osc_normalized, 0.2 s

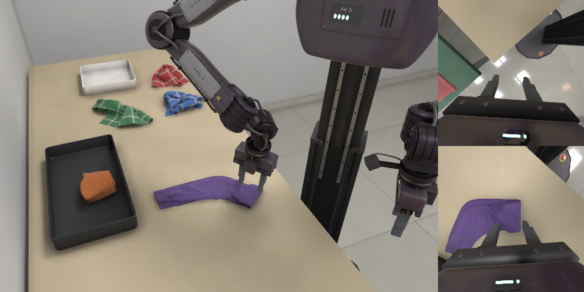R 156 -202 65, -2 -9 -100, 8 99 -9, 50. L 270 169 181, 0 0 -100, -100 0 0, 52. Base. Camera 942 28 803, -74 -31 -60, -39 92 0

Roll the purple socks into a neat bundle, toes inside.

[0.006, 0.034, -0.064, -0.146, 0.005, -0.109, 0.09, 0.000, 0.000, 0.000, 0.000, 0.000, 0.000, 0.05, 0.000, 0.000, 0.000]
